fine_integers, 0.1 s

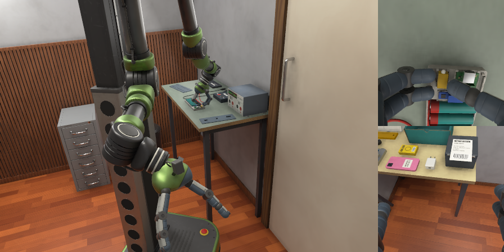R 339 -532 218, 58 -50 -65, -65 -76 0, 126, tips 0 -75 146, 12 74 147, -12 74 147. L 37 602 20, -3 -3 -100, -81 -58 4, 13, tips 0 15 129, 12 -15 131, -12 -14 131. Base. Camera 479 -924 648, -30 85 -43, 95 30 -6
33891,-53152,21814,24522,-8957,11370,12610,0,-7487,14558,1151,7367,14672,-1152,7366,14673,3677,60221,2001,27570,-14241,-288,1273,0,1536,12927,1152,-1454,13071,-1151,-1440,13102,0,0,0

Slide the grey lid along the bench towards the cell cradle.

33892,-53160,21810,24530,-8964,11369,12610,0,-7487,14558,1151,7367,14672,-1151,7366,14673,3672,60212,4030,27570,-14242,-287,1273,0,1552,12922,1152,-1506,13068,-1151,-1521,13096,19,-15,0
